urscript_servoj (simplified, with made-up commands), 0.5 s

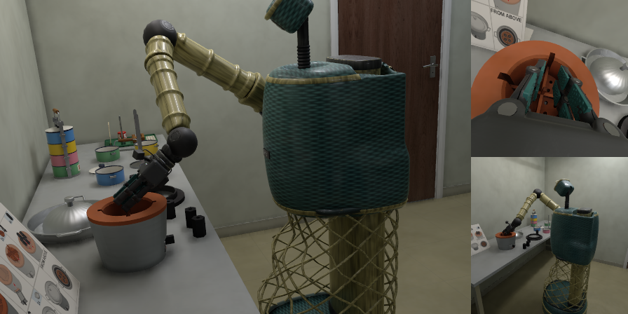R joints 127 0 59 113 63 70 123, 693 198 179, 79 -1 -62, -1 -100 0, 26. Torso joints 541. Base. Camera 686 1503 639, -23 -93 -27, -96 26 -8
servoj([2.2163, -0.0042, 1.0248, 1.9789, 1.0950, 1.2131, 2.1520])
rq_move(197)
set_torso([0.541])
set_base([0.000, 0.000, 0.0000])

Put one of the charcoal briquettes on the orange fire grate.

servoj([2.2971, 0.0595, 1.0573, 2.0345, 1.2271, 1.3065, 2.1786])
rq_move(117)
